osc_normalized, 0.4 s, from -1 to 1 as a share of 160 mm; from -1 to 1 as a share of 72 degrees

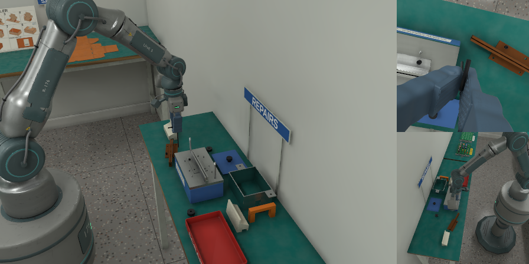R 486 286 171, 1 -1 -100, -10 99 -1, 3. Base. Camera 438 -901 898, 9 84 -53, 99 -13 -3

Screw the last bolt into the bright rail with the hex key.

[-0.050, 0.099, -0.042, 0.005, 0.002, 0.459, 1.00, 0.000, 0.000, 0.000]
